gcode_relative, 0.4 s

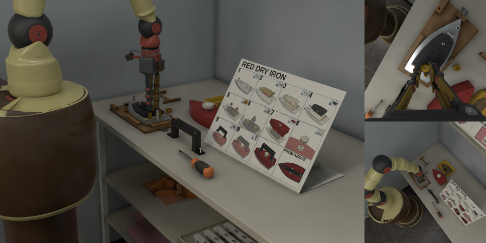R 444 -49 72, 0 0 -100, 87 49 -1, 22. Base. Camera -667 -1412 701, 63 68 -37, 74 -68 1

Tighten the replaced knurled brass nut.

G91 G1 X-0.3 Y-0.2 Z-0.1 A0.3 B-0.3 C-47.1 S12.5
